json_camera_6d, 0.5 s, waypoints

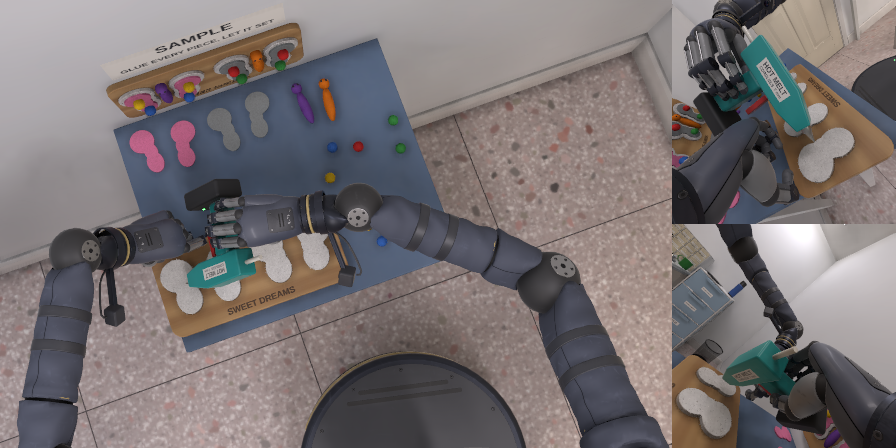R -174 17 1260, -71 7 70, -69 13 -71, 22, tips 16 26 125, 22 64 125, 5 63 125, -12 62 122, -28 60 109. L -270 48 1350, 1 14 99, -94 34 -4, 19, tips 17 -23 107, 17 -71 108, 6 -43 74, -10 -40 66, -22 -39 59. Base. Camera 2164, 0 -14 -99
{"right": {"position": [-0.174, 0.017, 1.260], "rotation": [0.142, 0.989, 0.046, -0.689, 0.132, -0.712], "gripper": 0.022, "thumb": [0.016, 0.026, 0.125], "index": [0.022, 0.064, 0.125], "middle": [0.005, 0.063, 0.125], "ring": [-0.012, 0.062, 0.122], "little": [-0.028, 0.060, 0.109]}, "left": {"position": [-0.270, 0.048, 1.350], "rotation": [0.341, 0.930, -0.134, -0.940, 0.339, -0.043], "gripper": 0.019, "thumb": [0.017, -0.023, 0.107], "index": [0.017, -0.071, 0.108], "middle": [0.006, -0.043, 0.074], "ring": [-0.010, -0.040, 0.066], "little": [-0.022, -0.039, 0.059]}, "base": [0.000, 0.000, 0.000]}

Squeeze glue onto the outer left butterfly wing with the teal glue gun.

{"right": {"position": [-0.185, 0.022, 1.269], "rotation": [0.132, 0.990, 0.046, -0.685, 0.125, -0.718], "gripper": 0.008, "thumb": [0.015, 0.060, 0.112], "index": [0.021, 0.049, 0.120], "middle": [0.004, 0.055, 0.122], "ring": [-0.011, 0.057, 0.120], "little": [-0.026, 0.058, 0.108]}, "left": {"position": [-0.255, 0.043, 1.333], "rotation": [0.342, 0.930, -0.131, -0.940, 0.339, -0.045], "gripper": 0.018, "thumb": [0.017, -0.023, 0.107], "index": [0.017, -0.072, 0.108], "middle": [0.006, -0.043, 0.074], "ring": [-0.010, -0.041, 0.065], "little": [-0.021, -0.039, 0.059]}, "base": [0.000, 0.000, -0.001]}
